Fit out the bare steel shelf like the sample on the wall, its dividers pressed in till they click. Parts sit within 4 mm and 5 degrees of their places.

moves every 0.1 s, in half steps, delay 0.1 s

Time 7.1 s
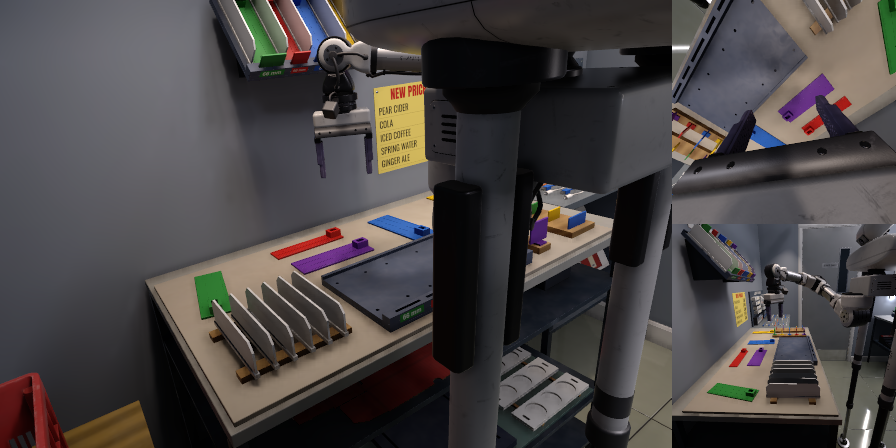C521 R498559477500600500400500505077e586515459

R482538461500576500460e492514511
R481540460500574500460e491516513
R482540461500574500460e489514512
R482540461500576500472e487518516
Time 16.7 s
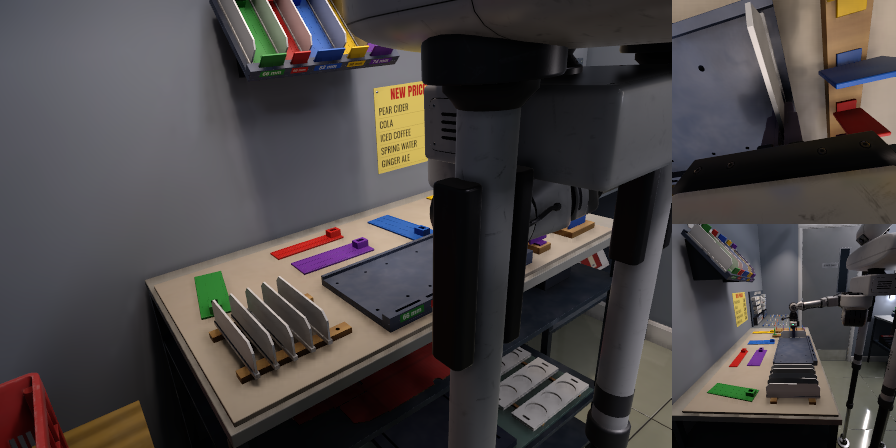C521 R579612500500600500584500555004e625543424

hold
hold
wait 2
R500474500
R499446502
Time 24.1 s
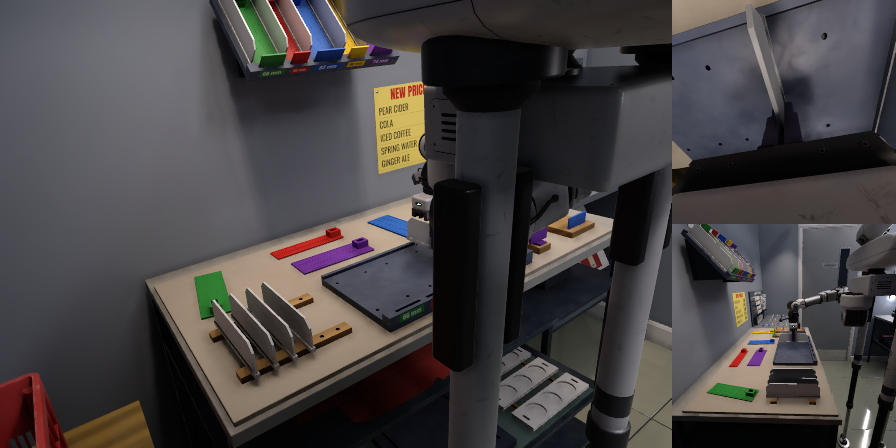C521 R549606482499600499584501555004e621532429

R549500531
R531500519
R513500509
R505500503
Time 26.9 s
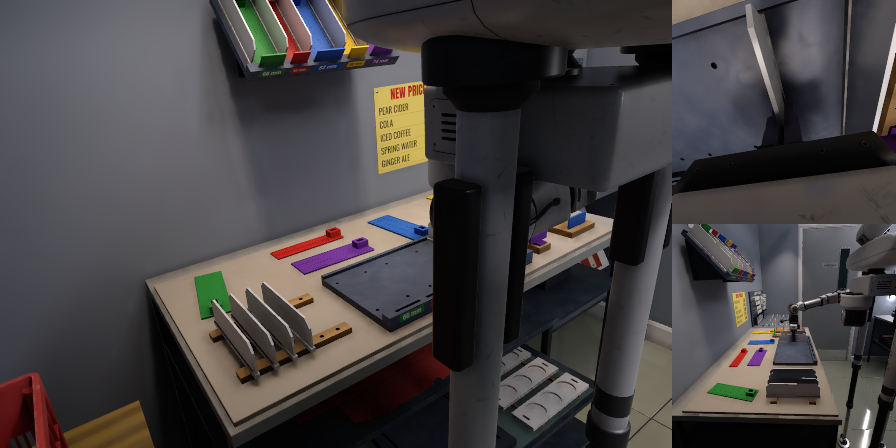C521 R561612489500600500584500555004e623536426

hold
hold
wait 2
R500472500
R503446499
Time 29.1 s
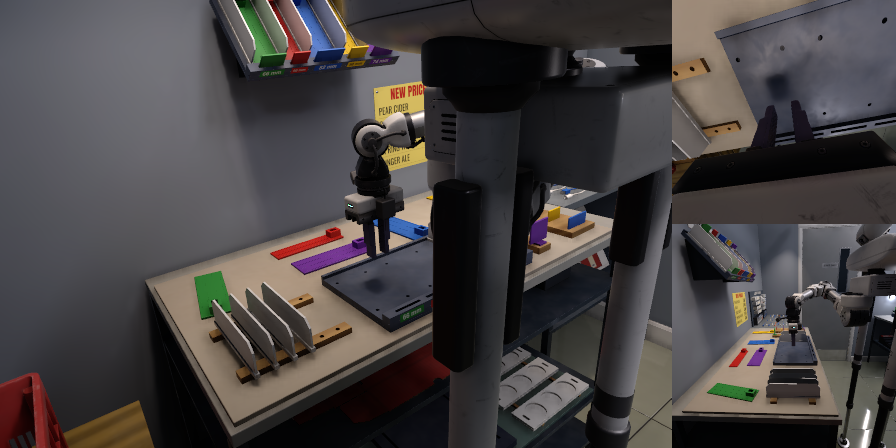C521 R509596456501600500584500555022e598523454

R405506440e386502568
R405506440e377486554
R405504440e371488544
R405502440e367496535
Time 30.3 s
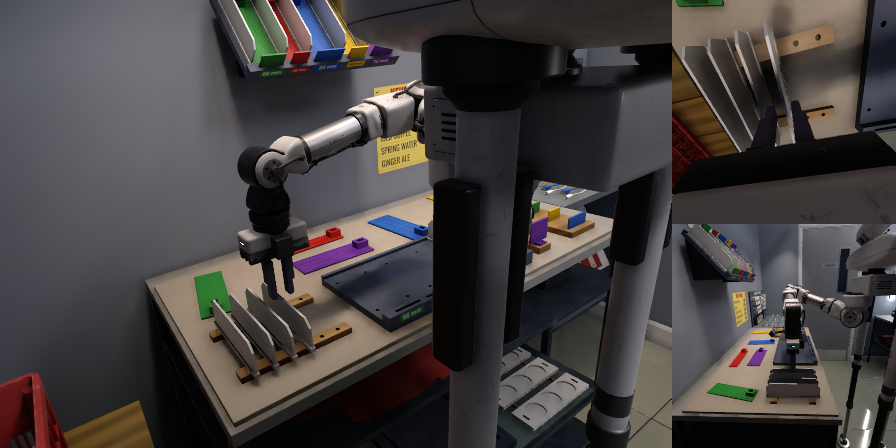C521 R465598428500600500584500555022e541527476

R500504500
R500522500
R502542501
R502556501
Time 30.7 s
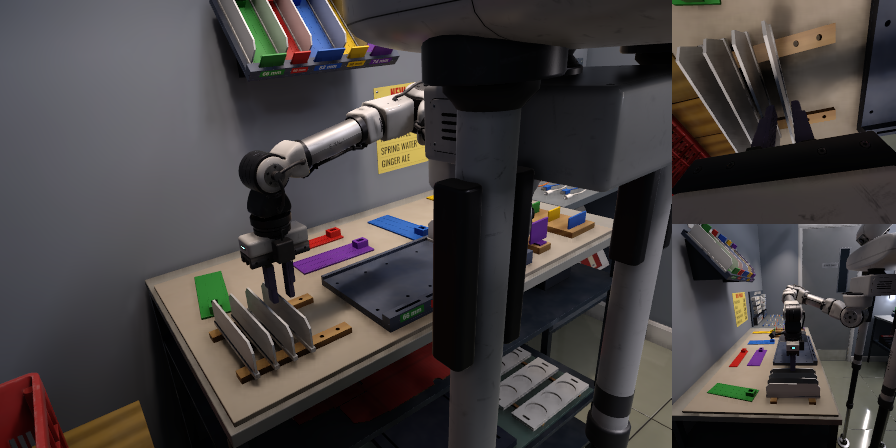C521 R465601428499600500584500555022e541528476

R500558500
R500544500
R500530500
R500514500500500500500
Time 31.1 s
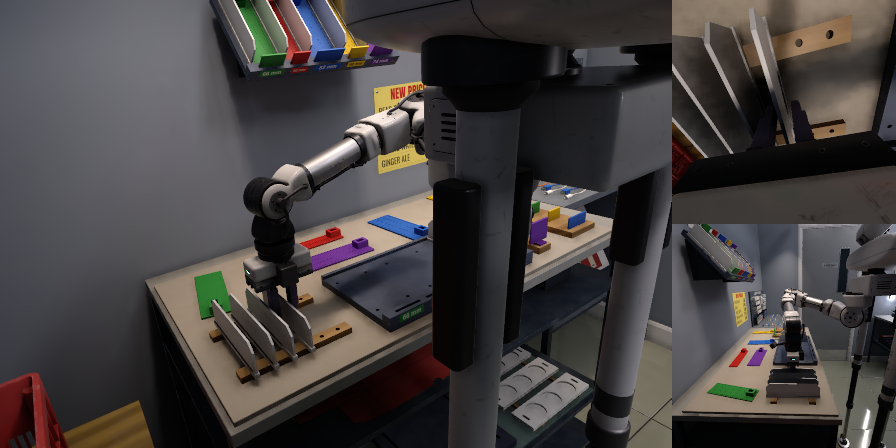C521 R465612428500600500584500555022e539533478

hold
hold
R500500500500500500478
hold
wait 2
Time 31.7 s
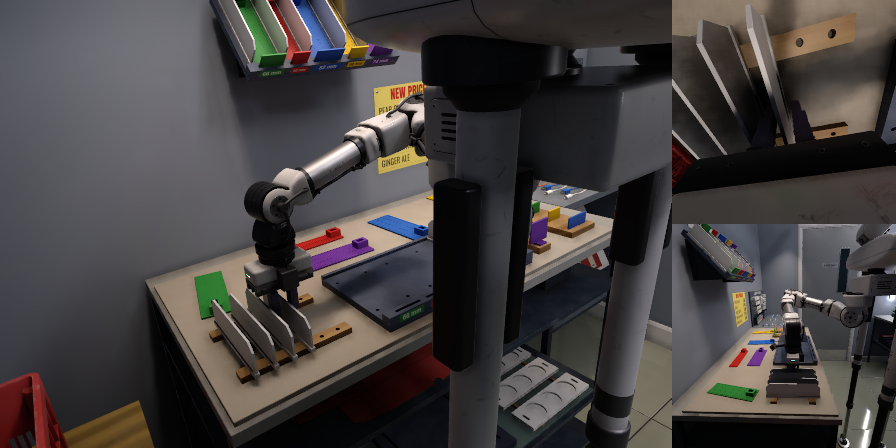C521 R466613428500600500584500555015e538534478

hold
hold
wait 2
R500482500
R502466501
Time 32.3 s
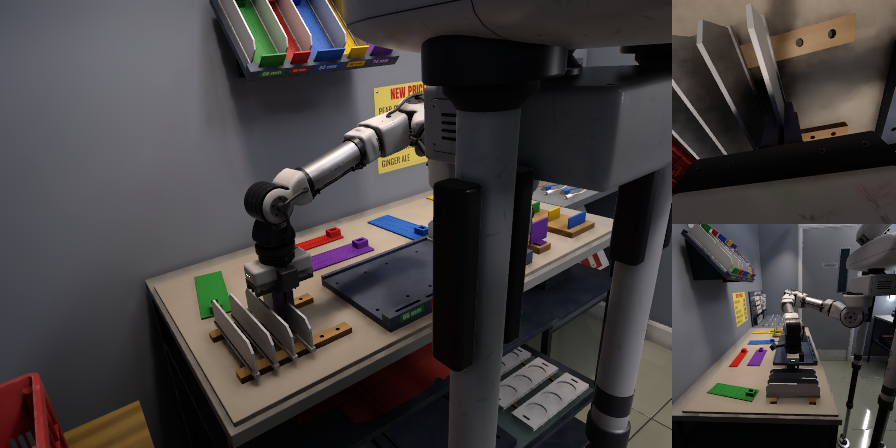C521 R466613428500600500584500555004e538534478

R512468507
R527476517
R553484533
R574490549
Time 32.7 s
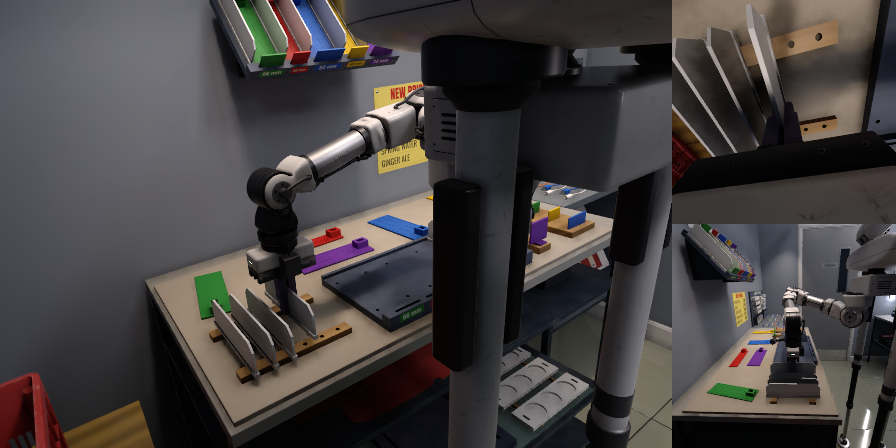C521 R468607430500600500583500555004e543530477

R586494556
R589494558e628506469
R590496556e627508459
R590500556e621506449
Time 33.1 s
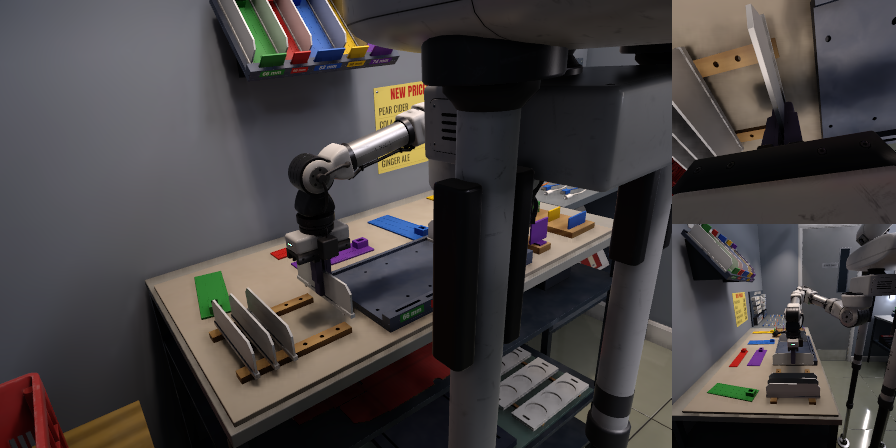C521 R486605441499600500584501555004e569530473

R589500558501500498500e613508443
R591500558
R591500558
R591500558
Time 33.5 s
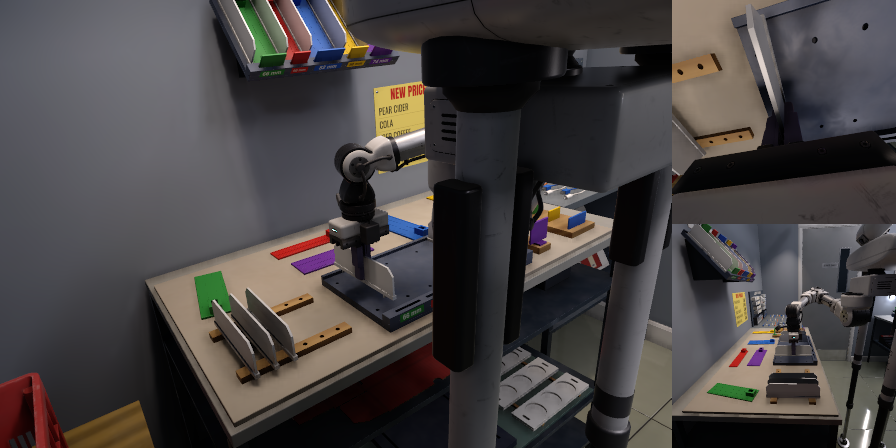C521 R505605453500600500583501555004e595532460

R589500558
R589500558
R589500558
R589502558
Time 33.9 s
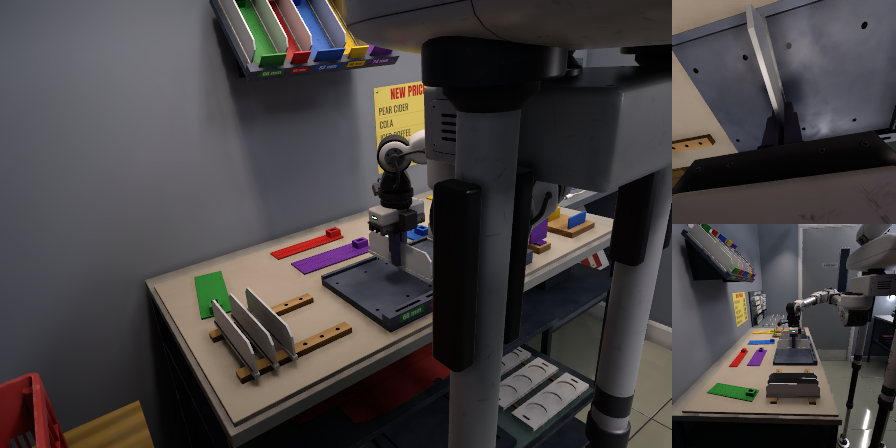C521 R525605466500600500584501555004e612534444

R582502554
R571500545
R551500532
R532500522
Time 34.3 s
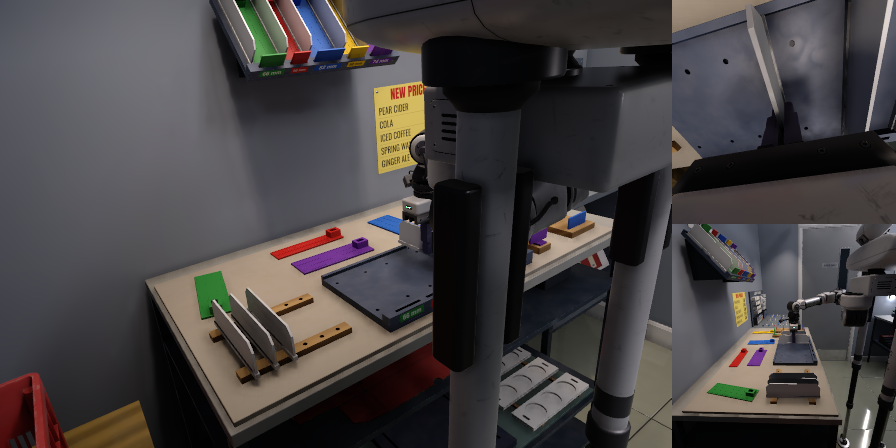C521 R543606477500600500584501555004e620536432

R515500510
hold
hold
hold
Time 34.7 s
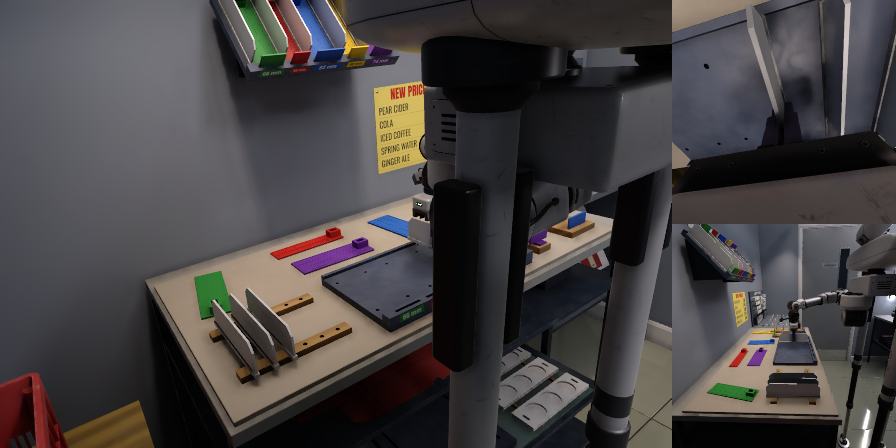C521 R547606480500600500584500555004e622536430

R497512501
R497522501
R499524502
R499520502
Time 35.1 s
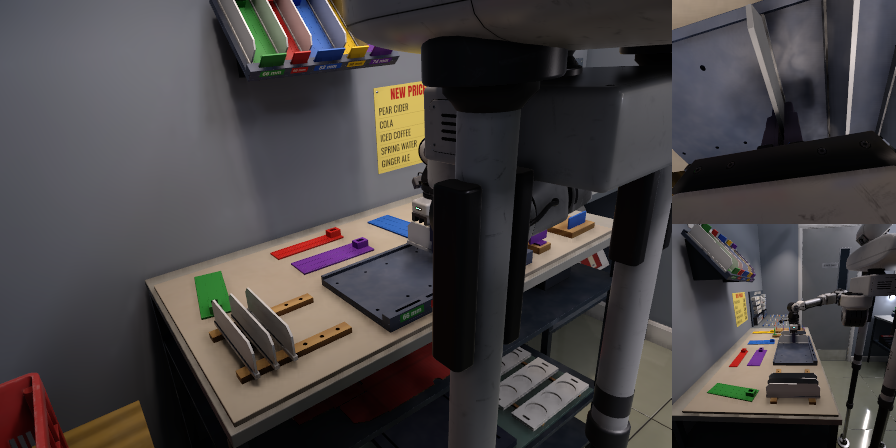C521 R547610480500600500584500555004e621538431

R500520500
R500518500
R500512500
hold
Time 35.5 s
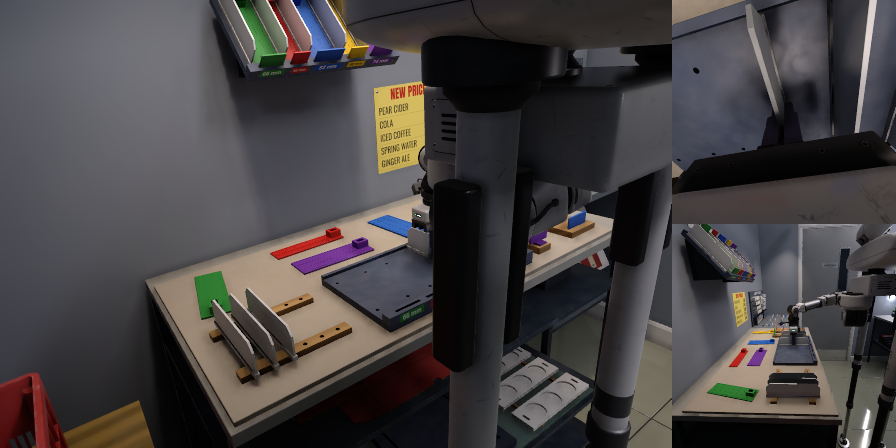C521 R547612480500600500584500555004e621539431

hold
R502502501
R502498501
R502496501
hold
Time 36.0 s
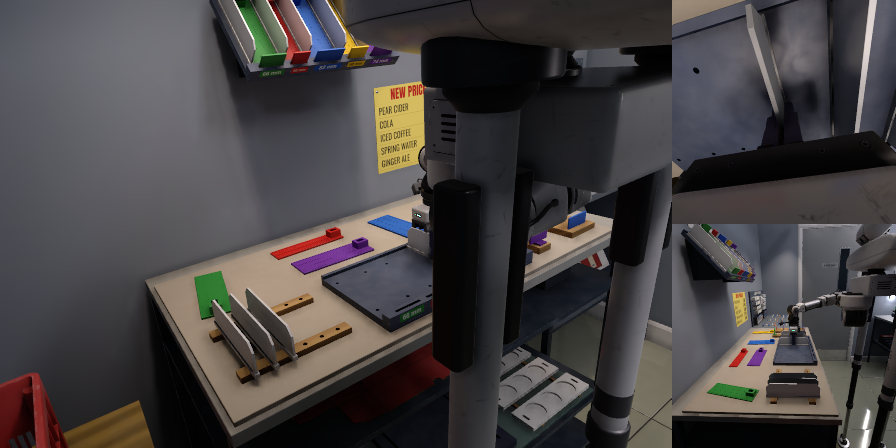C521 R547612480500600500584500555004e621539431

hold
R500500500
hold
hold
hold
R500500500500500500514
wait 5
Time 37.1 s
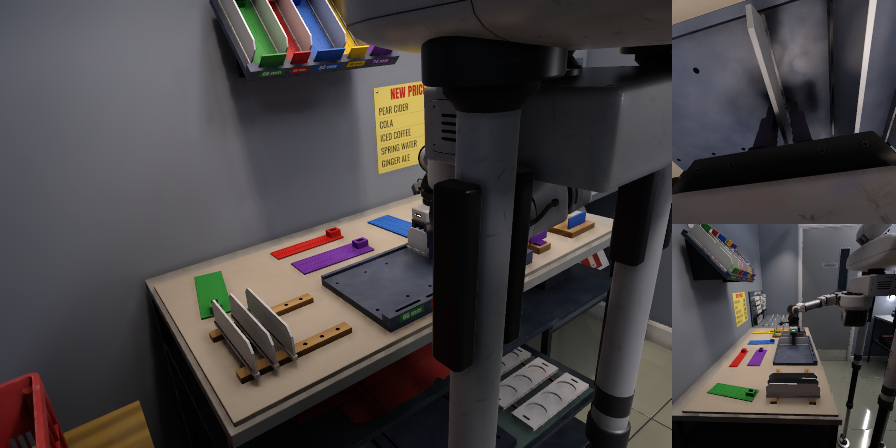C521 R547612480500600500584500555018e621539431

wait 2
R502472501
R502446501
R500434500
R498436499
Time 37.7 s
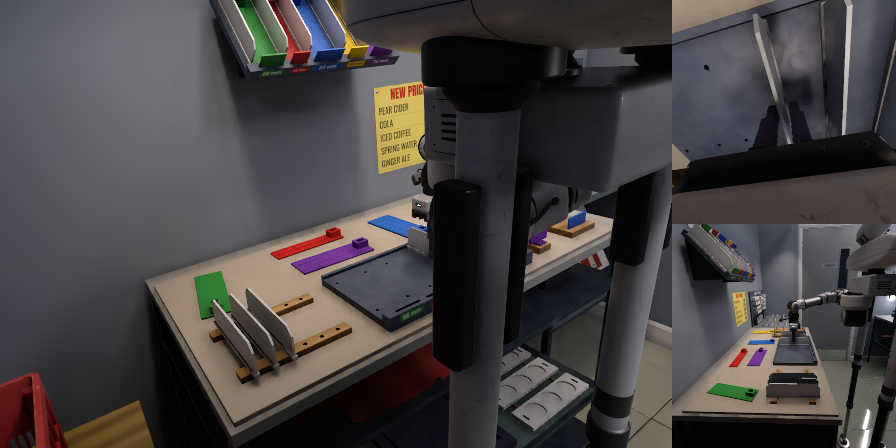C521 R547604480500600500583500555018e621536430

R489452492
R474470481500500500504
R451484469
R431494456
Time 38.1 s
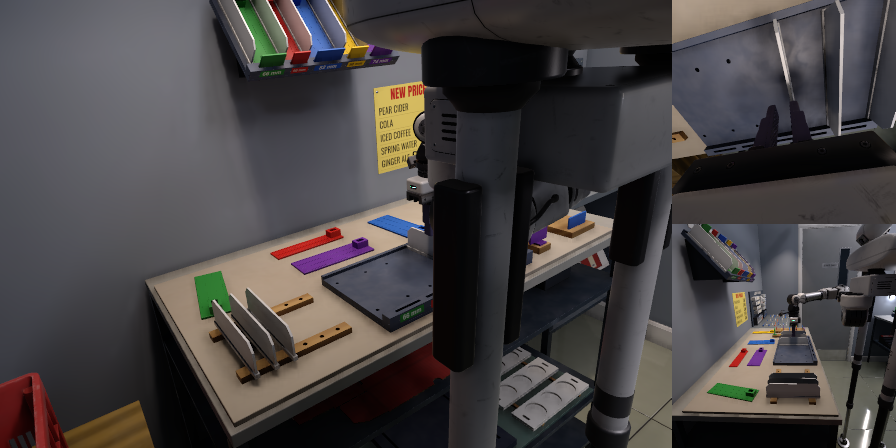C521 R543595477500600500584500555019e620530430

R418498446
R412500443
R412502443
R412504443
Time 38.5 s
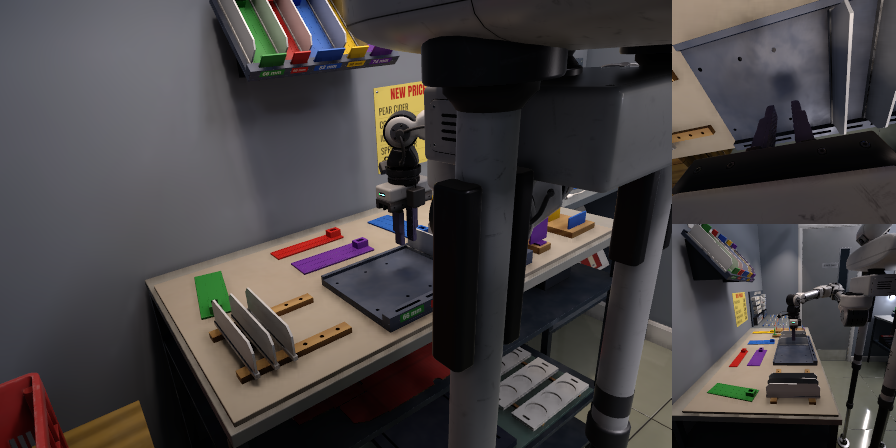C521 R525595466500600500584500555022e613526439

R412504443
R412504443e424510577
R412504443e415530581
R411506445e405514574
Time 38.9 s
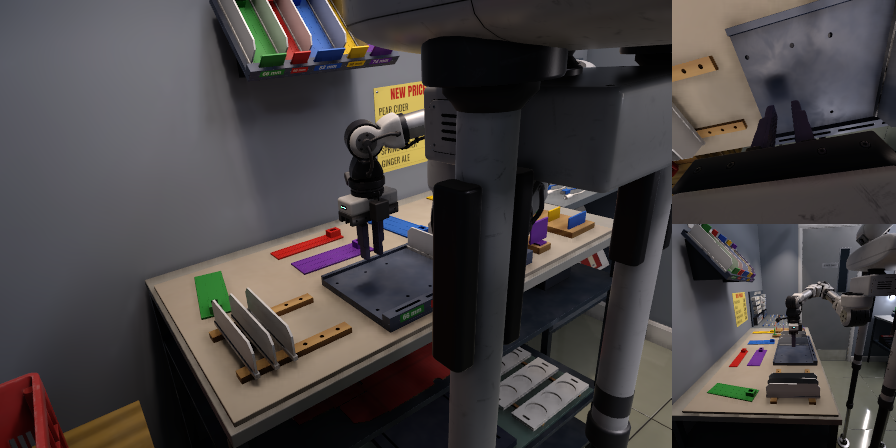C521 R504596452500600500584500555022e593525459

R412506443e391494562
R412504443e386482550
R412504443e384484542
R412504443e380512542
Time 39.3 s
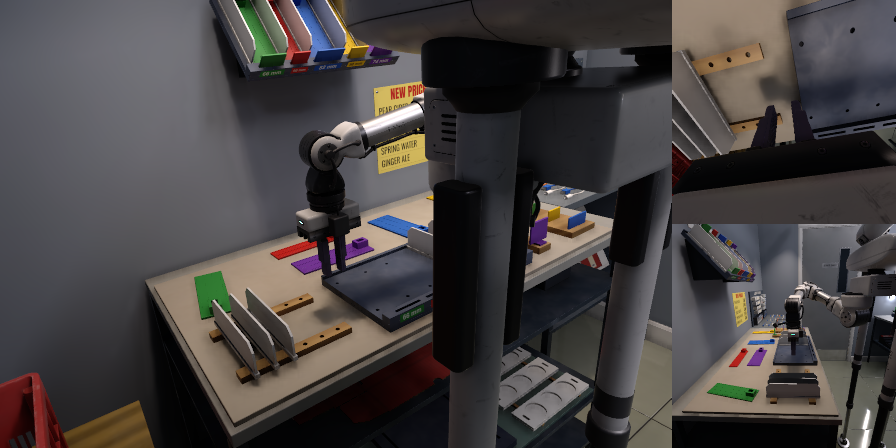C521 R487597442500600500584500555022e574523469

R412504443e377532538
R414506444e382522525
R420504450
R431502456499500502500
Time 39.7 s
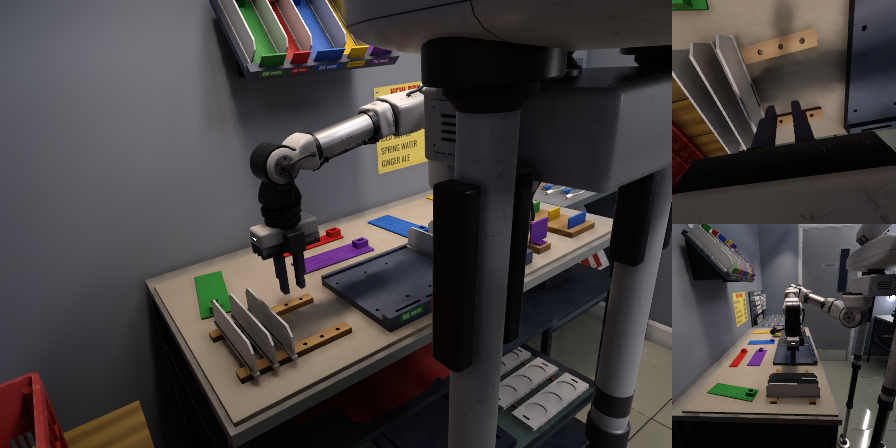C521 R468598429500600500584500555022e547527476

R451502469
R469504481
R486502492
R495500497
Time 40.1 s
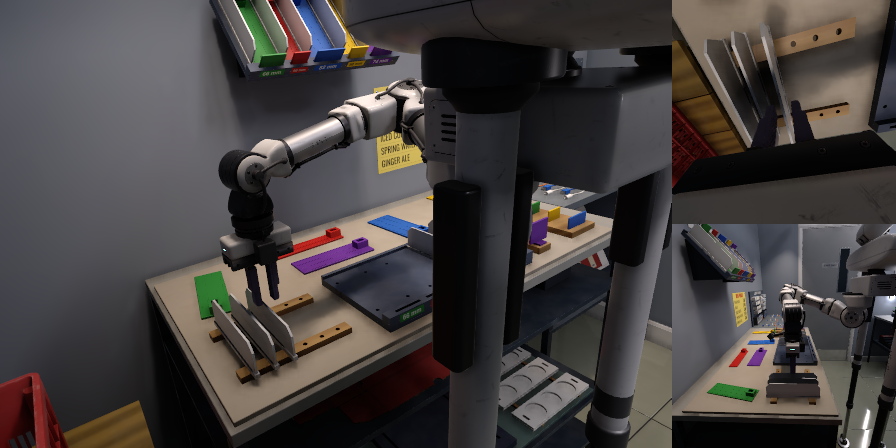C521 R458598423500600500584500555022e532526475

hold
hold
R500522500
R501544498
R500556500
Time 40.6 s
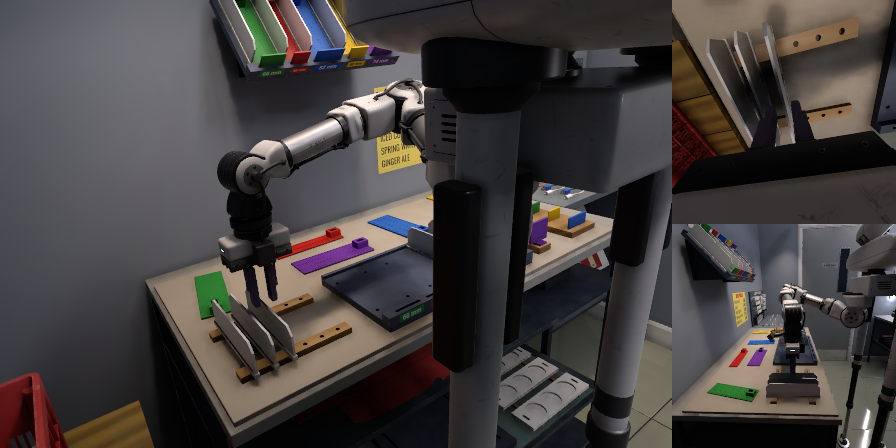C521 R458602423500600500584500555022e530528476

R500556500
R501546498
R501530498
R500514500
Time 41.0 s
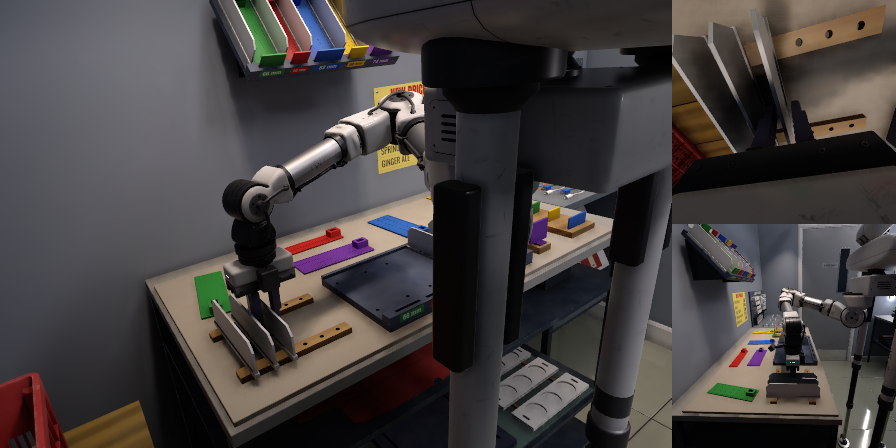C521 R458612423500600500584500555022e528533476

hold
hold
R500500500500500500478
hold
hold
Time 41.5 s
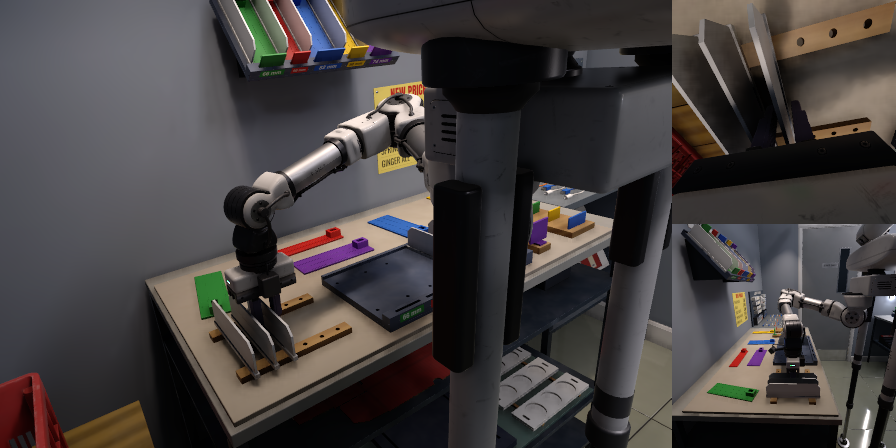C521 R458613423500600500584500555022e528533476

hold
hold
hold
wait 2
R500484500
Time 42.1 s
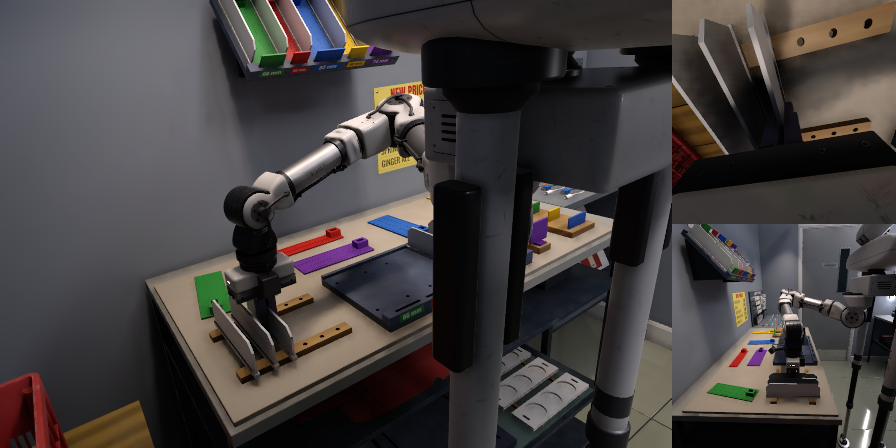C521 R458613423500600500584500555004e528533476

R502468501
R511468508
R527476517
R551484532
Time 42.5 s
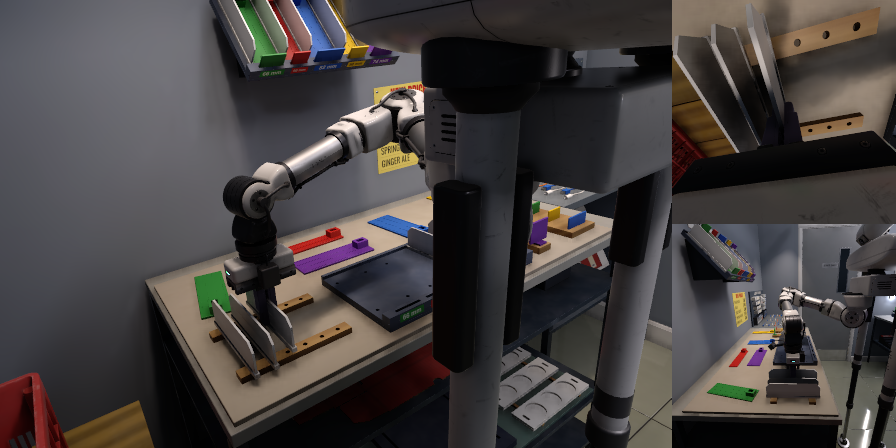C521 R459608424500600500584500555004e531530476

R571490545
R583494552501500498500
R587496554e619506490
R586498556e624508481
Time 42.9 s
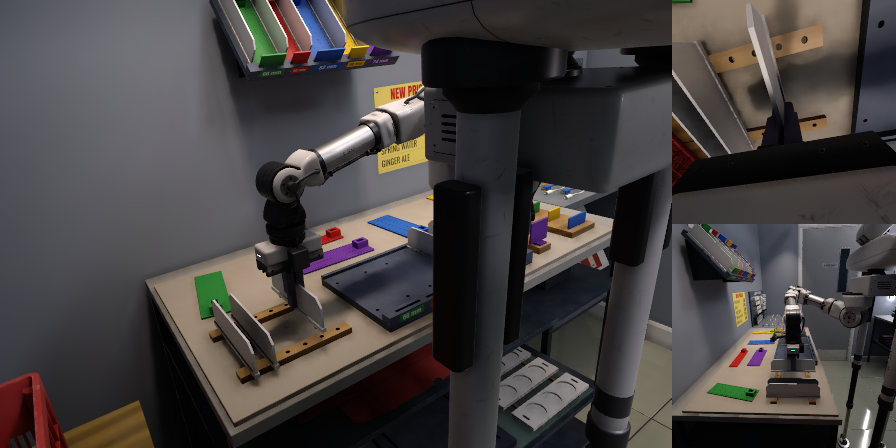C521 R473606433500600500584500555004e550528476

R588498557
R588498557
R588500557
R588502557
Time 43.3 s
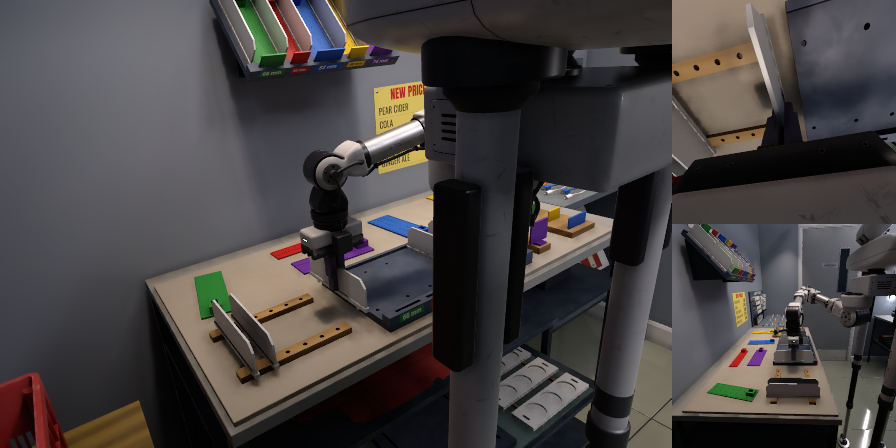C521 R494605446500600500583500555004e584530467

R586500556
R587500554
R587500554
R580500550
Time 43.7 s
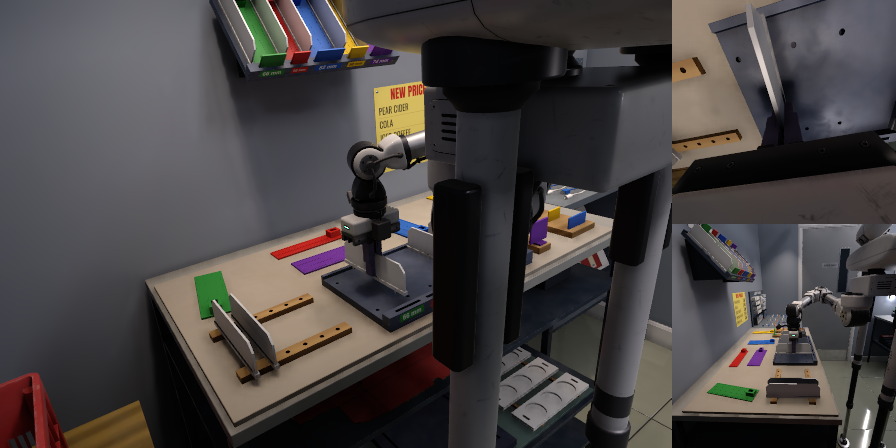C521 R511606457500600500583500555004e600531456

R569500544
R548502533
R530500521
R515500510
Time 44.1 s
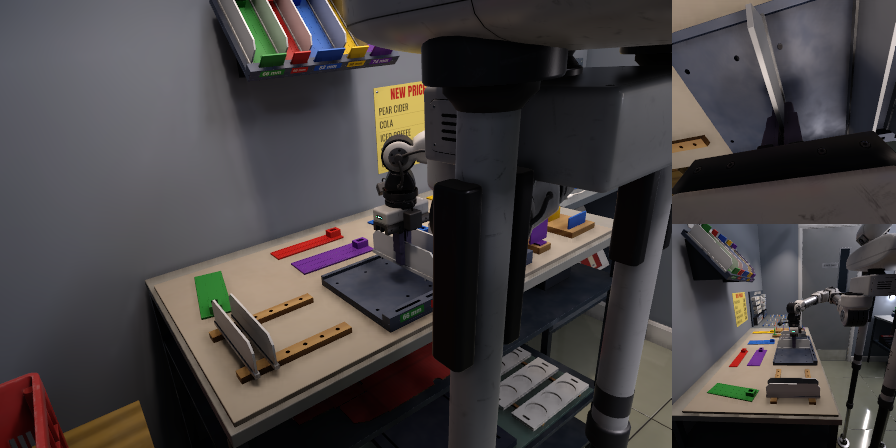C521 R526606466500600500583500555004e612533443

hold
hold
hold
R498512499
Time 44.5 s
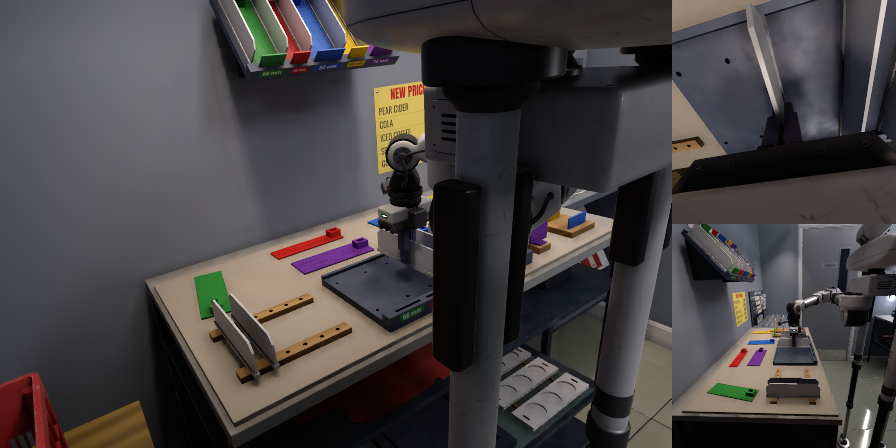C521 R528606467500600500583500555004e613533442

R498522499
R497524501502500501500
R497520501
R500520500
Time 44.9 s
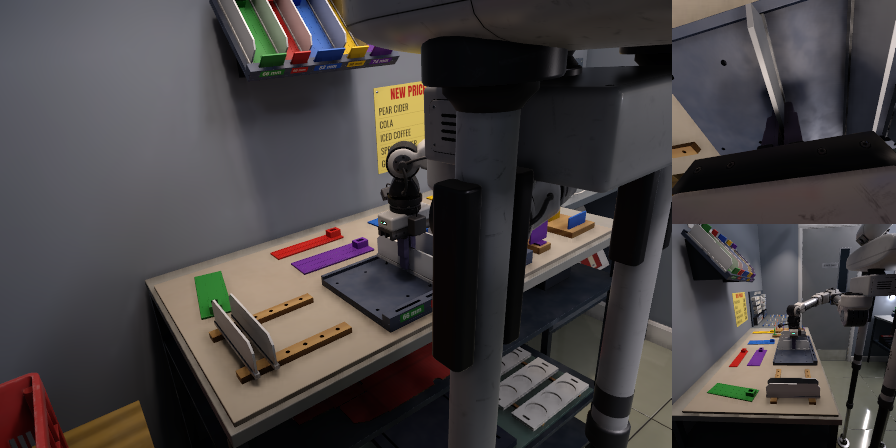C521 R527610467500600501583500555004e613535443

R500518500e500516504
R500512500
hold
hold
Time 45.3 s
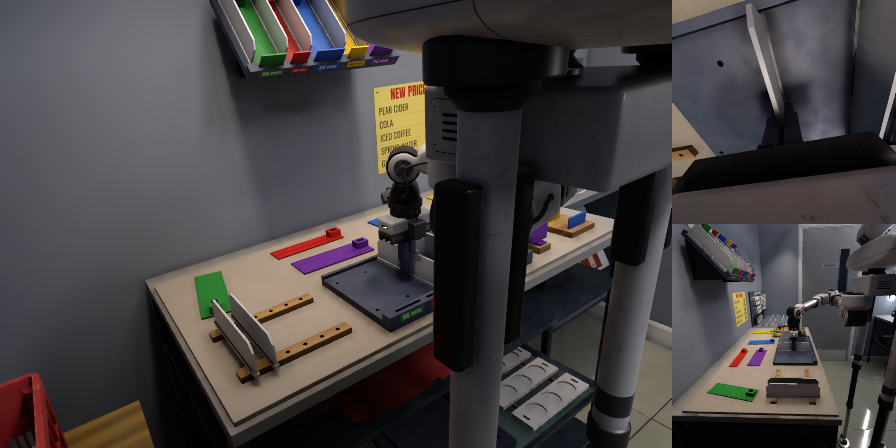C521 R527612467500600500583500555004e613537443

R500504500
R500498500
R500496500
hold
hold
R500500500500500500500
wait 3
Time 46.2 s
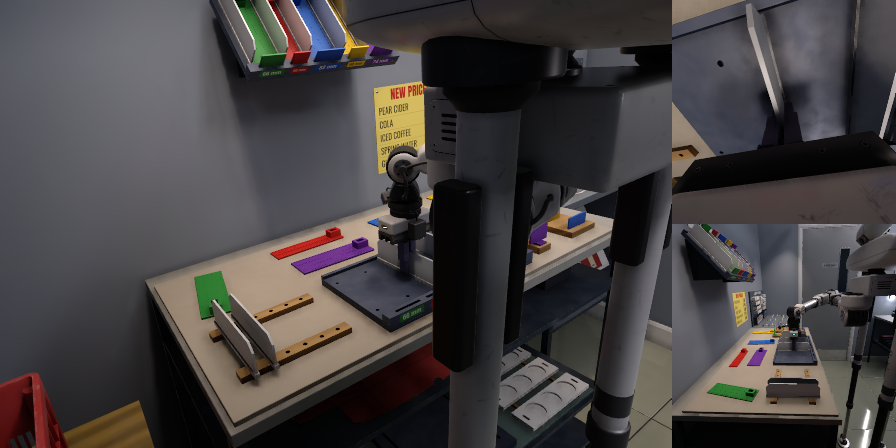C521 R527612467500600500583500555004e613537443

R500500500500500500514
hold
hold
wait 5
R500474500
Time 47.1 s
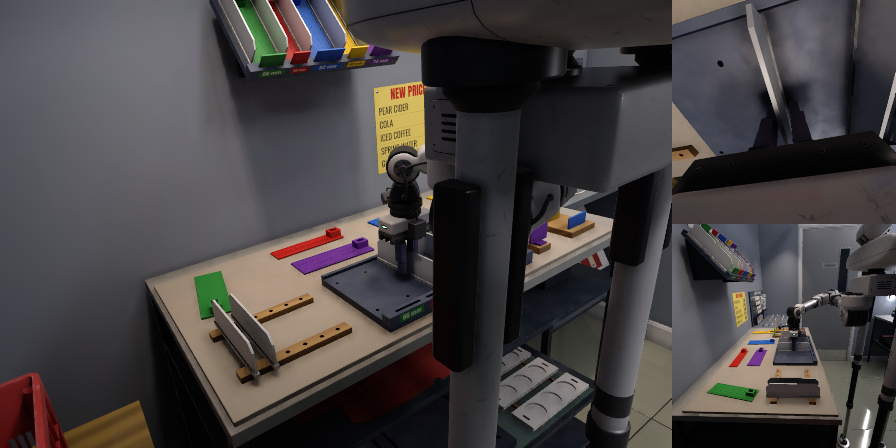C521 R527612467500600500583500555018e613537443

R500446500
R500434500
R499438497
R490454493
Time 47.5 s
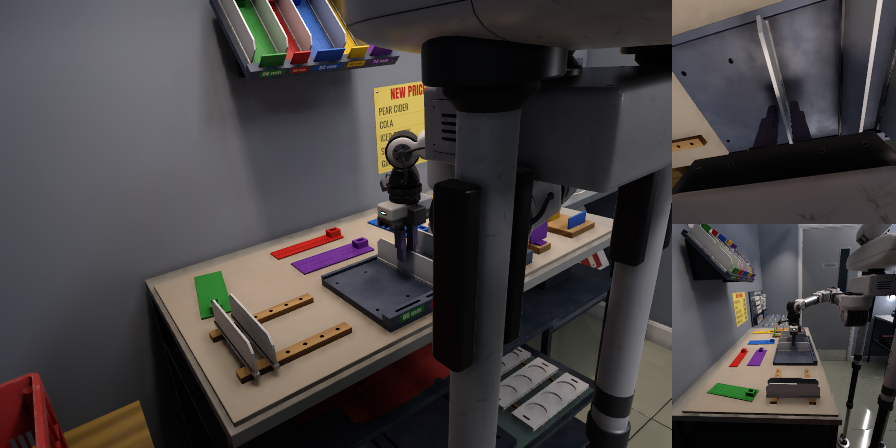C521 R527602467500600500583500555018e613532441

R475470484500500500504
R451484469
R433494457
R420498450
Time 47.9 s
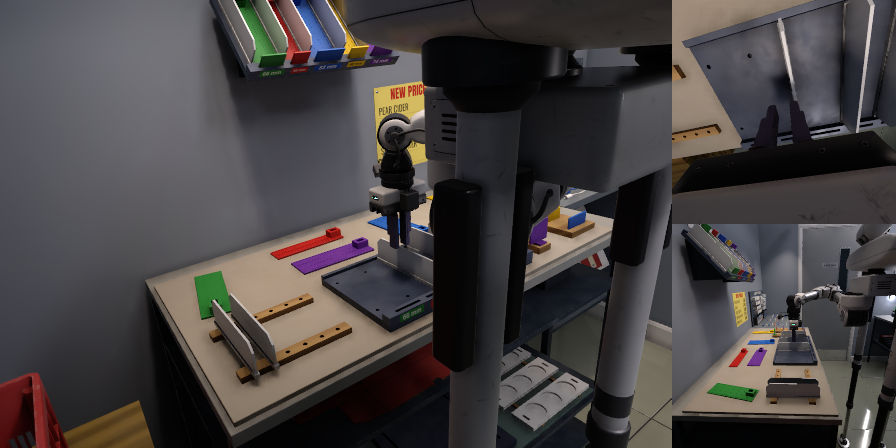C521 R522595463500600501584500555018e610527444

R416500445
R416502445e414490567
R416504445e407522575
R416504445e398522570
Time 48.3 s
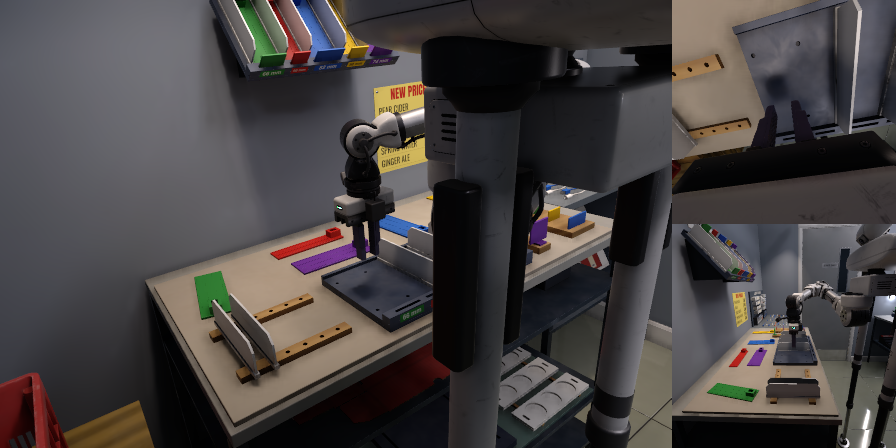C521 R504595452500600501584499555022e593523458

R415506447e390502556
R415506447e383488544
R414504444
R416504445
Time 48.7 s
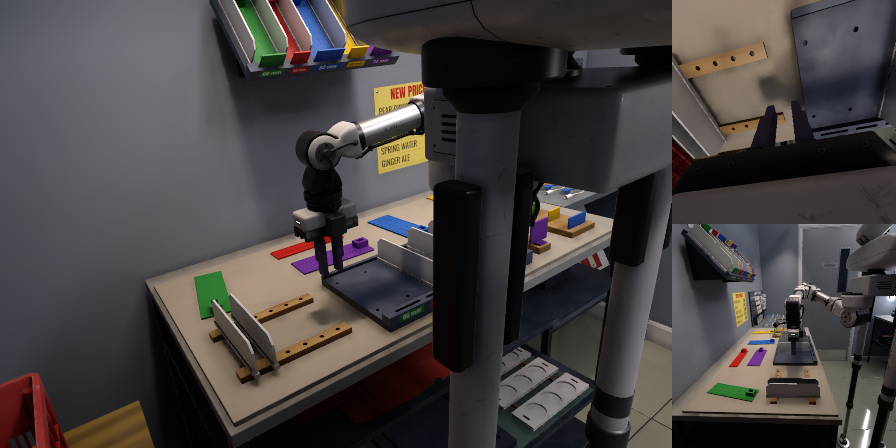C521 R483596439500600501584499555022e563523472

R415506447e381500518
R416506445e380532519
R416504445e384536512
R422504451
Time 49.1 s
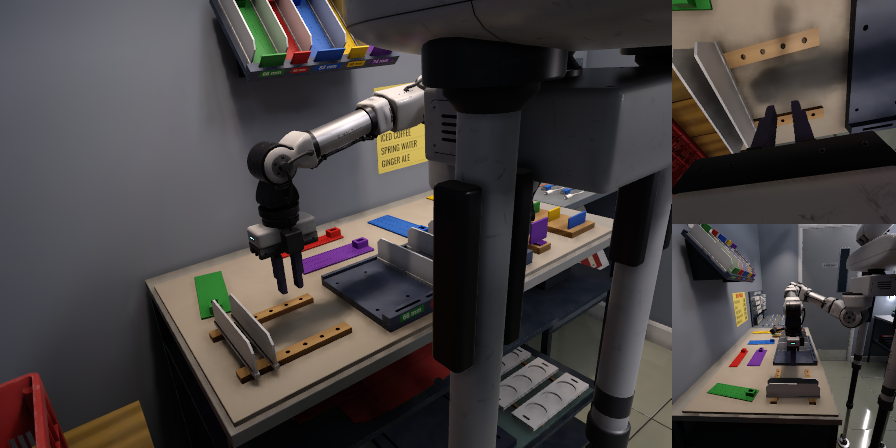C521 R467597429500600501584499555022e543525476

R433504457
R453504470499500502500
R471502482
R487502491
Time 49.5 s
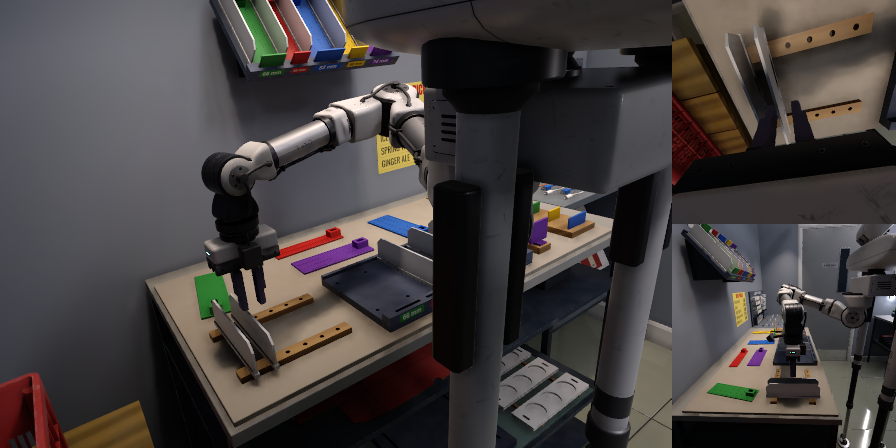C521 R453598420500600500584500555022e524527474

hold
hold
hold
R500522500
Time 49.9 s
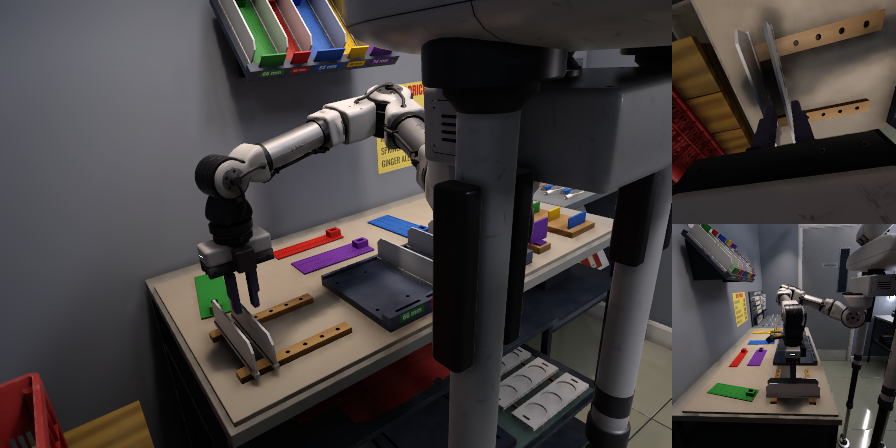C521 R451598418500600500584500555022e522527474

R500544500
R500556500
R500556500
R500546500
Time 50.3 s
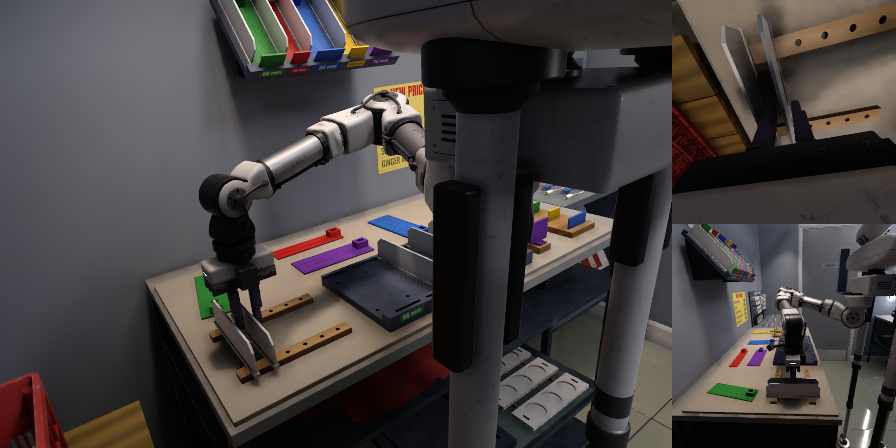C521 R451608418500600500584500555022e520531474

R500530500
R500514500
R500504500
hold
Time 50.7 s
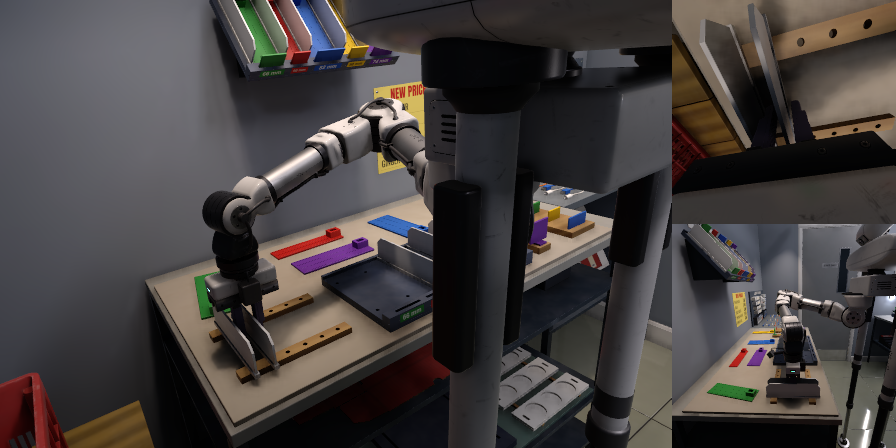C521 R451613418500600500584500555022e519534475

R500500500498500499478
hold
R500500500500500500500
hold
hold
